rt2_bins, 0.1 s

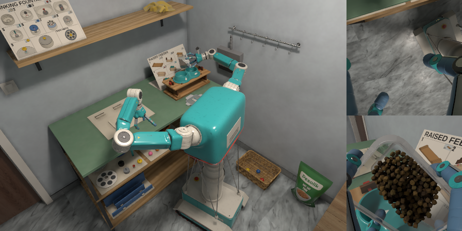R 543 -530 251, 77 61 -20, 33 -64 -69, 126, tips 0 -71 122, 47 0 123, 0 74 121, -47 0 123. L 367 266 238, 0 -1 -100, 27 -96 1, 66, tips 0 40 120, 95 0 110, 0 -40 120, -95 0 110. Base. Camera -463 985 1167, 48 -60 -64, -82 -57 -7

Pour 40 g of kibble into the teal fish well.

0 131 130 128 130 125 128 20 128 128 128 128 128 128 128 128 128 128 128 128 128 128 128 128 128 128 121 128 128 128 128 128 128 128 128 128 128 128 128 128 128 128
